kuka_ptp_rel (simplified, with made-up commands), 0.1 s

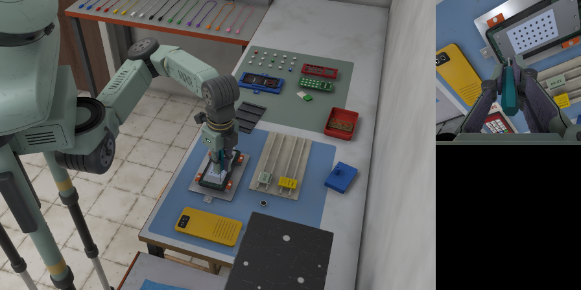R joints -65 94 69 133 72 102 165, 553 -5 102, -1 0 -100, 83 56 0, 12. Torso joints 606. Base. Camera 399 -782 926, 14 71 -69, 98 -19 -1

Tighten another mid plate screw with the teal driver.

PTP_REL {A1 -0.46, A2 1.11, A3 0.65, A4 -0.06, A5 -0.38, A6 -1.26, A7 -9.18}
GRIP(0.0)
